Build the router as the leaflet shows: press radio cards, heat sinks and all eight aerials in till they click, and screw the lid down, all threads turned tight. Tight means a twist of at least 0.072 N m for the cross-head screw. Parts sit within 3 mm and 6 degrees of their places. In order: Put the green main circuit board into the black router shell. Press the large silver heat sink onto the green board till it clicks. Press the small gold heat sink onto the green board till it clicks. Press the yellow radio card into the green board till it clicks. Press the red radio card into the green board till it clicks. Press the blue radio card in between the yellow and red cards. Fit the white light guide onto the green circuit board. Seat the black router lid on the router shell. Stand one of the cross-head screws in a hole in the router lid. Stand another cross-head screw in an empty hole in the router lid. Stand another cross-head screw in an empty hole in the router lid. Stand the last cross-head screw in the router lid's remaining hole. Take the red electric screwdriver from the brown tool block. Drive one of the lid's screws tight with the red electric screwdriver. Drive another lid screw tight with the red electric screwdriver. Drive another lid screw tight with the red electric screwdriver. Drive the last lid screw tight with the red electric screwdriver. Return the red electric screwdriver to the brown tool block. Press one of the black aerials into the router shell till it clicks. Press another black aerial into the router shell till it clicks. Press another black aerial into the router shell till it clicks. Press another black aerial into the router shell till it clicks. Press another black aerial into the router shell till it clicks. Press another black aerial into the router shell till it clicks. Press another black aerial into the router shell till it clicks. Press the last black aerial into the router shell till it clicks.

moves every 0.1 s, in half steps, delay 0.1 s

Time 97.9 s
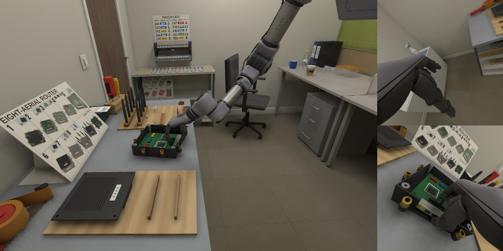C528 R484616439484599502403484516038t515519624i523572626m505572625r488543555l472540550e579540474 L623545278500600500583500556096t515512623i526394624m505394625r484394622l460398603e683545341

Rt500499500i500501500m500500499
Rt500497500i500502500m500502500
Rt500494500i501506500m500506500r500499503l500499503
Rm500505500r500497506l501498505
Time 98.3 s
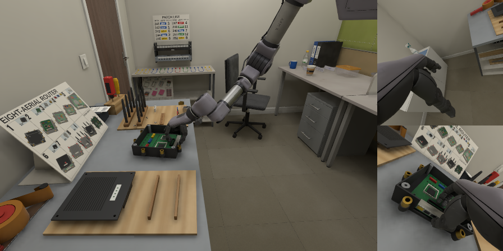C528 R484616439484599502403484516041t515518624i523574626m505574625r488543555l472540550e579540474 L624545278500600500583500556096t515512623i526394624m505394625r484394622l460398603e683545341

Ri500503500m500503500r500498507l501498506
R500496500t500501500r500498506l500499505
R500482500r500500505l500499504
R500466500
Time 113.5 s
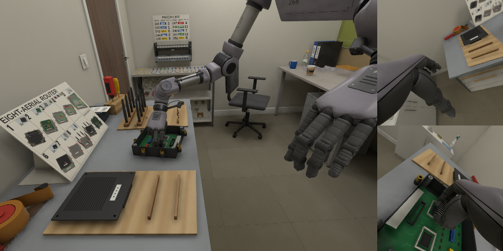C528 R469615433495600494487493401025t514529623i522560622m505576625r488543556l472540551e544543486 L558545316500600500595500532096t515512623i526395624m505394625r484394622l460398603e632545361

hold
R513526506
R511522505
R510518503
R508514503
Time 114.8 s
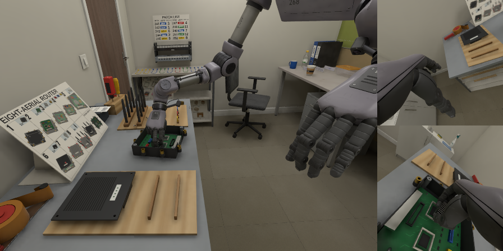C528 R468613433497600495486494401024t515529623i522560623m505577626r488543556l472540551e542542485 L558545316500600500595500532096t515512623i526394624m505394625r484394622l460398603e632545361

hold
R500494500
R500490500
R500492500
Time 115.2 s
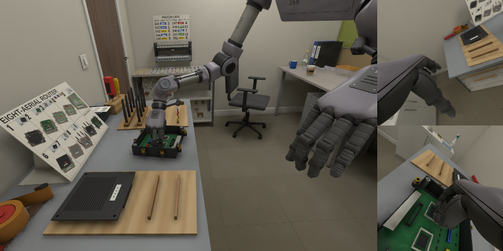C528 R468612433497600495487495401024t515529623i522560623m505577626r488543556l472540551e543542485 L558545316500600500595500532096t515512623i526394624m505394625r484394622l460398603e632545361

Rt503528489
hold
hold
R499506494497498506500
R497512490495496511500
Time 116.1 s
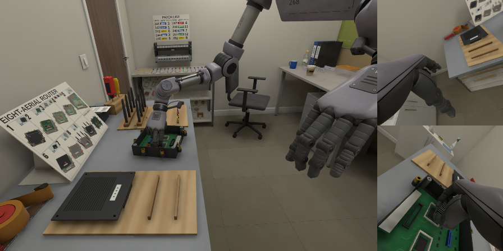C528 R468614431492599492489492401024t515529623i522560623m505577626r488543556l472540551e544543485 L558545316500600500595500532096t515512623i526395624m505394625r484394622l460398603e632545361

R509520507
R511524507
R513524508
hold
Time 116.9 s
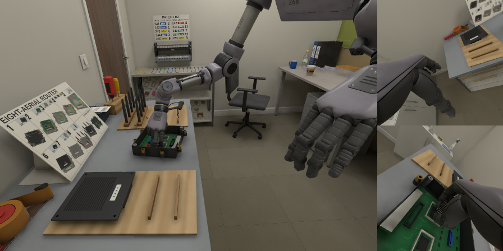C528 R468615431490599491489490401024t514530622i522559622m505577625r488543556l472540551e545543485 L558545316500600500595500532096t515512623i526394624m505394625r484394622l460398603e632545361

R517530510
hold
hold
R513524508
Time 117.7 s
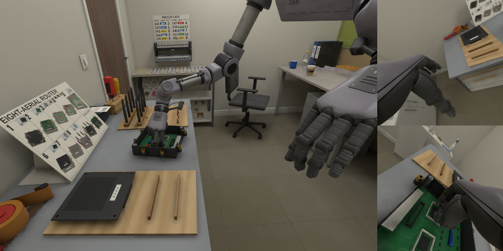C528 R468615431490599491489490401023t514530622i522558622m505578626r488543556l472540551e545543485 L558545316500600500595500532096t515512623i526395624m505394625r484394622l460398603e632545361

R502502500
R500500500
R498496498
R496492498
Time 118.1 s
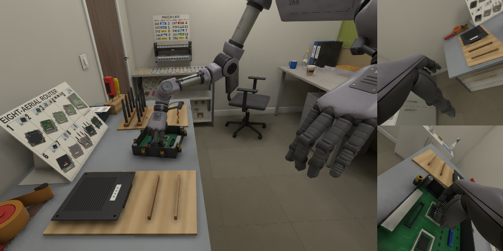C528 R468615431491599492489491401023t514531622i522558622m505578626r488543556l472540551e544543485 L558545316500600500595500532096t515512623i526395624m505394625r484394622l460398603e632545361

R494488497
hold
R498498500
hold
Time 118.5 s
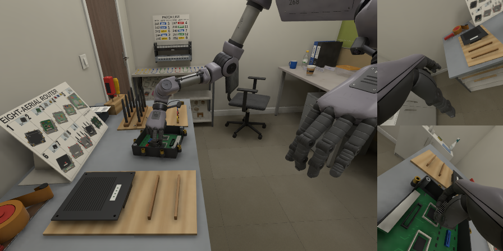C528 R468613431492599492489491401023t514531622i522558622m505578626r488543556l472540551e543543485 L558545316500600500595500532096t515512623i526394624m505394625r484394622l460398603e632545361

hold
R500494500
R500490500
R500492500
hold
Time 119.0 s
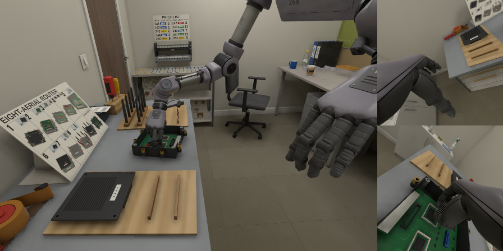C528 R468612431492599492489491401023t514531622i522558622m505578626r488543556l472540551e544543485 L558545316500600500595500532096t515512623i526395624m505394625r484394622l460398603e632545361

R500500500
hold
R500502500
R501506492504502502500
R504512486508502503500
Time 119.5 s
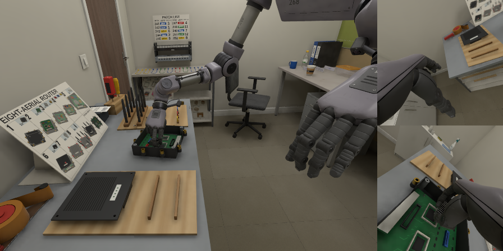C528 R467612431491599493489492401023t514531622i522558622m505578626r488543556l472540551e544543484 L558545316500600500595500532096t515512623i526395624m505394625r484394622l460398603e632545361

R505514491
R502514498
R506514503
R508514503
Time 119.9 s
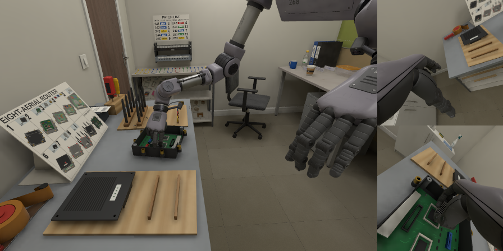C528 R468615430490599495488494401023t514530622i522558622m505578626r488543556l472540551e545543483 L558545316500600500595500532096t515512623i526394624m505394625r484394622l460398603e632545361

R512518503
R513522506
hold
R513522506502500498500
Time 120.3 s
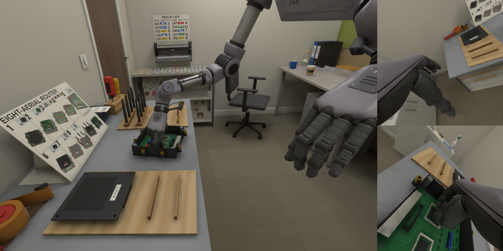C528 R468615430489599495488493401023t514531622i521558622m505578626r488543556l472540551e546543483 L558545316500600500595500532096t515512623i526394624m505394625r484394622l460398603e632545361

hold
hold
R515524506
R517526506
R517530506
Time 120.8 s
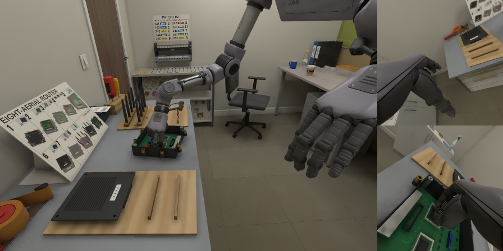C528 R468615430488599494488493401022t514531622i521558622m505578626r488543556l472540551e546544483 L558545316500600500595500532096t515512623i526394624m505394625r484394622l460398603e632545361

R519532508
hold
hold
hold
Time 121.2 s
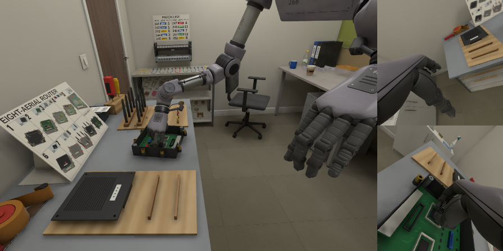C528 R468616430488599494488492401021t514532622i521557621m505579626r488543556l472540551e547544484 L557545316500600500595500532096t515512623i526395624m505394625r484394622l460398603e632545361

R517524506
R514520504
R512514503
R510510501
R506506501
R504502500
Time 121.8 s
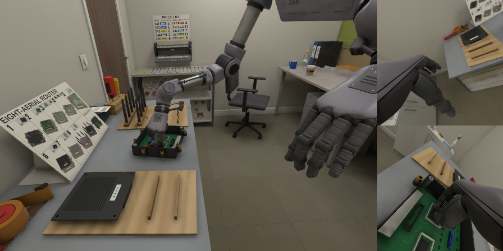C528 R469615430489599495488493401022t514531622i521557621m505579626r488543556l472540551e546544483 L558545316500600500595500532096t515512623i526394624m505394625r484394622l460398603e632545361

R502498498
R498494498
R494490497
R492488497
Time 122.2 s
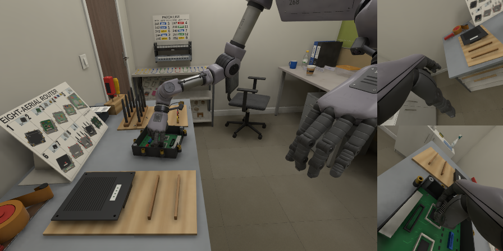C528 R469614430490599495488494401022t514531622i521557622m505579626r488543556l472540551e545543483 L558545316500600500595500532096t515512623i526395624m505394625r484394622l460398603e632545361

hold
R498498498
hold
hold
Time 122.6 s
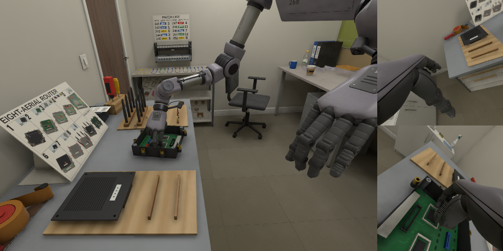C528 R468613430490599496488494401022t514531622i521557622m505579626r488543556l472540551e545543483 L558545316500600500595500532096t515512623i526395624m505394625r484394622l460398603e632545361

R500494498
R500488498
hold
hold
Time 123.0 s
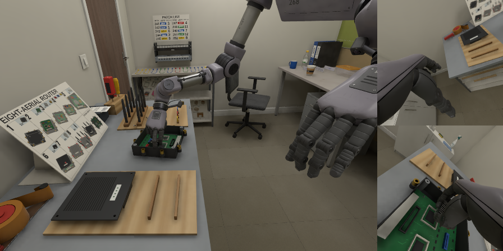C528 R468612429490599495488494401022t514531622i521557622m505579627r488543556l472540551e545543483 L558545316500600500595500532096t515512623i526394624m505394625r484394622l460398603e632545361

R500500500
hold
R500500502
R509502509502492496500
R518502518503486492500
R520502521503484490500
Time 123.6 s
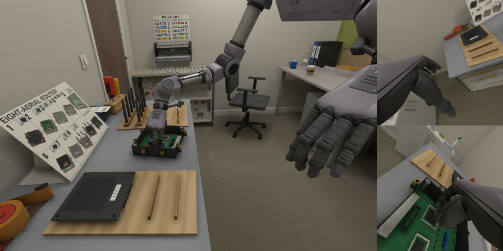C528 R469612431492600496492496400022t514531622i521557622m505579627r488543556l472540551e545543484 L558545316500600500595500532096t515512623i526395624m505394625r484394622l460398603e632545361

R518506520503484490500
R510510513503490492500
R505512507
R502512500
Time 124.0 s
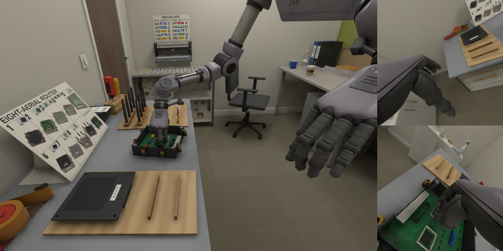C528 R473613434498600498501498400022t514531622i521557622m505579627r488543556l472540551e543542485 L558545316500600500595500532096t515512623i526395624m505394625r484394622l460398603e632545361

R502510500
R500506500
hold
hold
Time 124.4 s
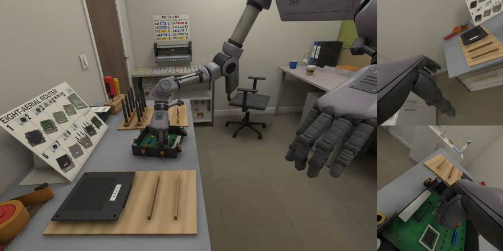C528 R473615434498600498501498400022t514531622i521557622m505579626r488543556l472540551e543542485 L558545316500600500595500532096t515512623i526394624m505394625r484394622l460398603e632545361

R500502500
Rt502520493i500498499m500480494
Rt501507498i500499500m500493499
Rt500499500i500501500m500500501
Rm500501500
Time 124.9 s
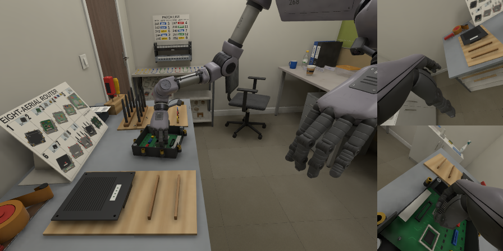C528 R473615434498600498501498400024t514529622i521557622m505579626r488543556l472540551e543542485 L558545316500600500595500532096t515512623i526394624m505394625r484394622l460398603e632545361

Ri500502500
R500502498t500501500m500502500
Rt501499500i500504501m500504500
Rt501491501i501514503m500508500r500499503l500499502
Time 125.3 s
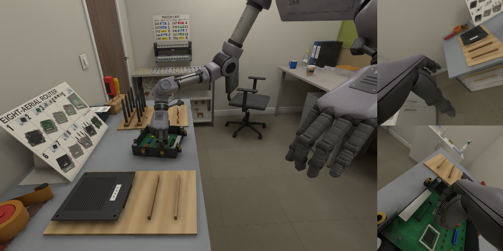C528 R473615434498600498501498400027t514527623i522558622m505579626r488543556l472540551e543542485 L558545316500600500595500532096t515512623i526395624m505394625r484394622l460398603e632545361

Rt501484501i502523503m500512499r500497506l500499504
Rt501482501i502524502m500516499r500497506l500499504
Rt500489501i501513501m500508499r500498506l500499505
Rt500496501m500499500r500500505l500499504
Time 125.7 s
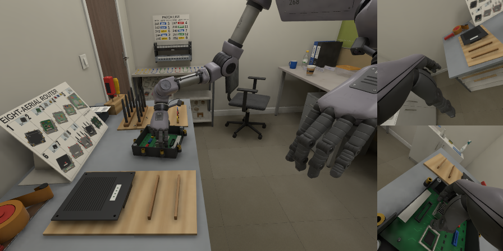C528 R473615434498600498501498400062t515512624i524584625m505594625r489540562l473539555e543542484 L558545316500600500595500532096t515512623i526395624m505394625r484394622l460398603e632545361

R500498502m500495500l500499504
R502484502t500498500m500495500r500500502l500499502
R500466502t499500500i500498500m500499500
R492454497502508498500t500501500m500497500
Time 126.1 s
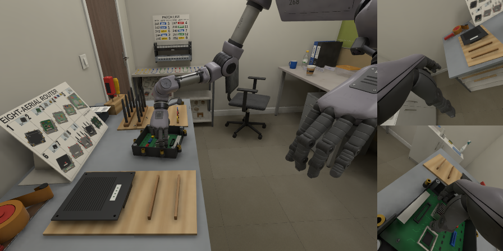C528 R473611434498600498501498400061t515510625i524583625m505589625r489540566l473538559e544542486 L558545316500600500595500532096t515512623i526394624m505394625r484394622l460398603e632545361

R483448492502520498500t500502500i500498500m500495500
R479460491502522498500
R479474493502520496500m500495500
R485486494t500503500i500498500m500499500
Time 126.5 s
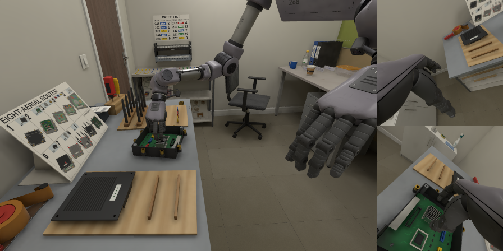C528 R469602433500600500486500401056t515512625i524582625m505584625r489540566l473538559e543542486 L558545316500600500595500532096t515512623i526395624m505394625r484394622l460398603e632545361

Rt500508499i500496500m500498500r500500498l500500499
Rt500500499i500499500m500499500r500499500l500500501
Rt500497500i500501500r500500501l500500501
Rr500500501l500500501
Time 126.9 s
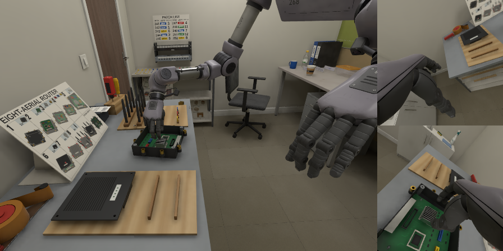C528 R468602433500600500485500401052t515514624i523580625m505582625r489539566l473538560e543542486 L558545316500600500595500532096t515512623i526394624m505394625r484394622l460398603e632545361

hold
R500508502i500501500
R502524502
R502538502498498500500
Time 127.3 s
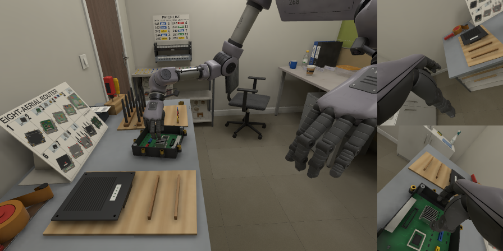C528 R468604433500600500485500401055t515512624i524581625m505582625r489540566l473538560e543542485 L558545316500600500595500532096t515512623i526395624m505394625r484394622l460398603e632545361

R502544502498496502500
R500542502
R502532500
R500520500t500504500i500497500m500497500
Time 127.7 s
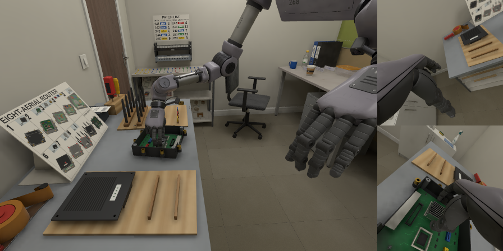C528 R469613433500600499487499401055t515512624i524581625m505582625r489540566l473538560e542542483 L558545316500600500595500532096t515512623i526395624m505394625r484394622l460398603e632545361

Rt500505500i500495500m500495500
Rt500505500
Rt500504500i500495500m500495500
Rt500504500i500495500m500495500
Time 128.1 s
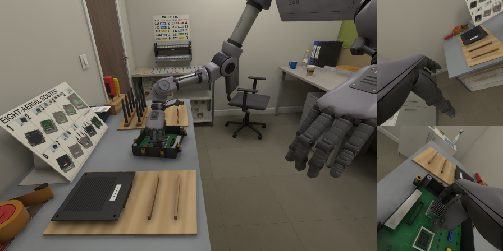C528 R468614433499600499487499401045t515517624i523576625m505577625r489540566l473538560e542542483 L558545316500600500595500532096t515512623i526394624m505394625r484394622l460398603e632545361

Rt500504500i500495500
Rt500504500i500495500m500495500
Rt500504500i500498500m500495500
Rt500501500m500501500
Rt501514497i500494498m500495498r500500499l500500499
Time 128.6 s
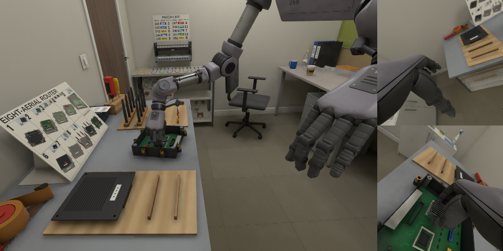C528 R468614433499600499486499401038t515519625i523572626m505572625r489540566l473538560e542542483 L558545316500600500595500532096t515512623i526395624m505394625r484394622l460398603e632545361

Rt502528493i499487497m500489496r500500497l500500497
Rt504537487i499482495m500483494
R500492500i499482495r500500497
R498478498498504502500t504536487i498480495m500482494r500500497l500500498
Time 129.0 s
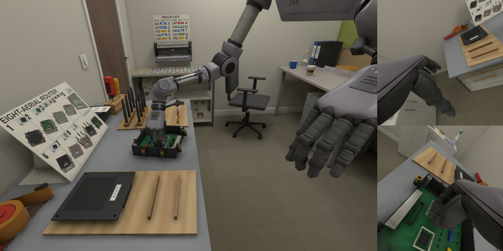C528 R468614433500600499486499401034t514522624i523571625m505572625r489540563l473538557e542542483 L558545316500600500595500532096t515512623i526395624m505394625r484394622l460398603e632545361

R498476498t504535487l500500498
Rr500500497l500500498
R500498500r500501497l500500498
hold
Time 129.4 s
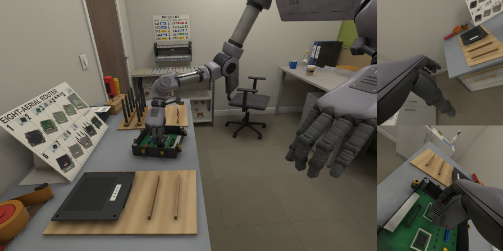C528 R468610433499600498485498401034t514522624i523571625m505571625r489540560l473538555e543542484 L558545316500600500595500532096t515512623i526394624m505394625r484394622l460398603e632545361

Rm500482493r500501497l500501498
R500504500496502502500
R502512498492506503500
R504518500492506501500t505535487r500501499l500501498
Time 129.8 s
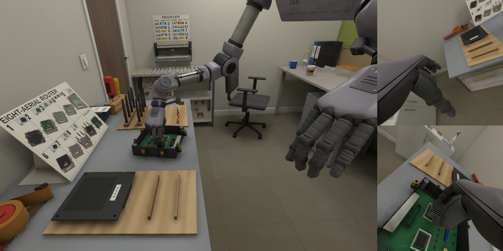C528 R468611433498600496484496401034t514522624i523571625m505571625r488541557l473539553e544543485 L558545316500600500595500532096t515512623i526394624m505394625r484394622l460398603e632545361

R502518500
R502516502
R506516503
R509518505
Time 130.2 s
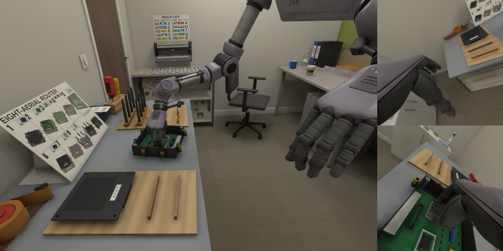C528 R469614432497600493482493402034t514522624i523571625m505571625r488542556l472539551e544543486 L558545316500600500595500532096t515512623i526394624m505394625r484394622l460398603e632545361

R513522508
R515524508
R515524508
R515522508502500498500
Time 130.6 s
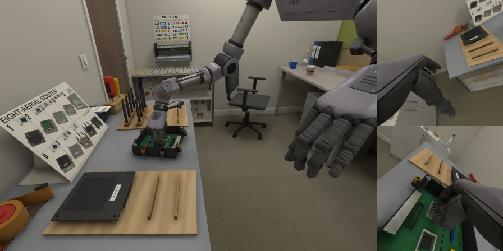C528 R469615433496600492482492402034t514523624i523571625m505571624r488542556l472539551e544543486 L558545316500600500595500532096t515512623i526394624m505394625r484394622l460398603e632545361

hold
hold
R508508503
R500498500t503527491i499485496m500486496r500501500l500501500
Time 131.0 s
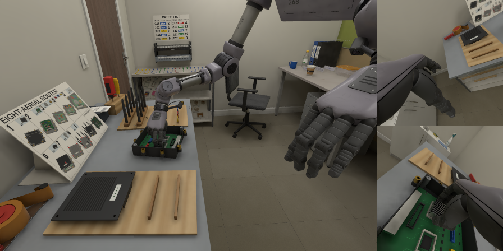C528 R469615433496600492482492402034t514523624i523571625m505572624r488542556l472539551e545543486 L558545316500600500595500532096t515512623i526394624m505394625r484394622l460398603e632545361

R498496500t501510498i500495499m500495499r500501500
Rt500500499i500501500m500501500r500499500l500499500
Rt500499500r500499500l500499500
Ri500501500m500501500
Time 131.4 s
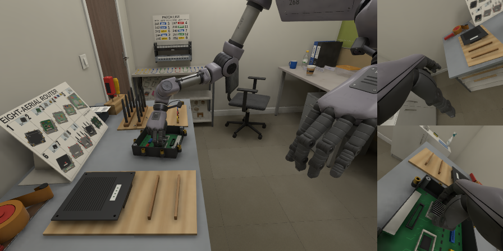C528 R469614432497600493482493402037t514521624i523572626m505573625r488542556l472539551e544543485 L558545316500600500595500532096t515512623i526394624m505394625r484394622l460398603e632545361

hold
Rt500498500i500503500m500502500
Rt500493500i501506500m500507500r500499503l500499502
Rt501493500i501506500m500508500r500499505l500499505
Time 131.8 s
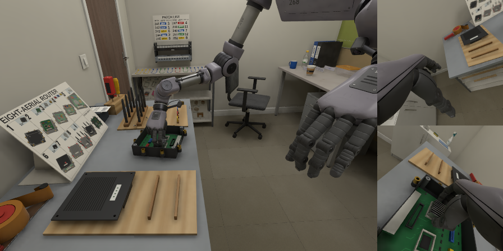C528 R468614433497600493482493402043t514518624i523576626m505576625r488542556l473539551e544543485 L558545316500600500595500532096t515512623i526394624m505394625r484394622l460398603e632545361

Rt501496500i500503500m500505500r500499507l500498505
R500498500t501500500m500500501r500499506l500499505
R500486500500502500500i500499500m500498500r500499505l500500504
R500474504500506500500t500503500i500498500m500499500
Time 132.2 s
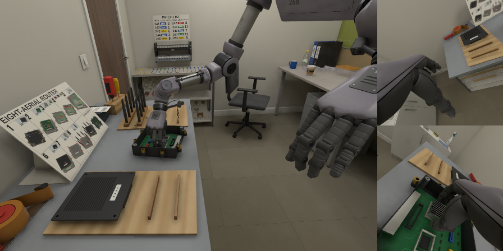C528 R468613432497600493481493402050t515514624i523579626m505580626r489540564l473537558e544543486 L558545316500600500595500532096t515512623i526394624m505394625r484394622l460398603e632545361

R496472516500518500500t500504501i500496500m500496500
R492476531502536498500t500504500i500498500m500498500
R486476553502554498500t501513498i499493499m500493499r500501498l500500499
R480472566500566500500t500501500i500499500m500498500r500500501l500500501
